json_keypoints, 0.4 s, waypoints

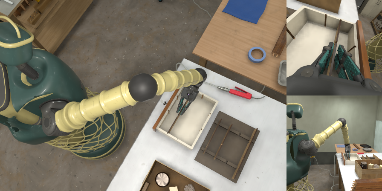R 703 -303 857, -60 -49 -63, -64 77 0, 15. Base. Camera 509 -656 2260, 1 35 -94, 95 -30 -11
{"arm": {"points": [774.3, -243.2, 932.7, 713.9, -316.0, 856.7, 691.6, -289.0, 856.7]}, "base": [0.0, 0.0, 0.000]}

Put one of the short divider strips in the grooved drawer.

{"arm": {"points": [778.1, -250.4, 985.2, 722.4, -329.7, 909.9, 689.2, -289.7, 910.1]}, "base": [-0.2, 0.0, 0.000]}
